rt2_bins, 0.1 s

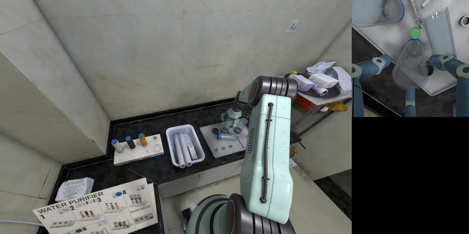R 497 -366 133, 8 -6 -99, -27 96 -8, 71, tips 0 -44 146, 38 22 146, -38 22 146. Base. Head -16 48. Camera 46 189 827, 65 -18 -74, -27 -96 0

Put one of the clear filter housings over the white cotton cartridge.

0 128 128 128 128 128 128 160 128 133 128 124 126 128 132 126 128 128 128 128 128 128
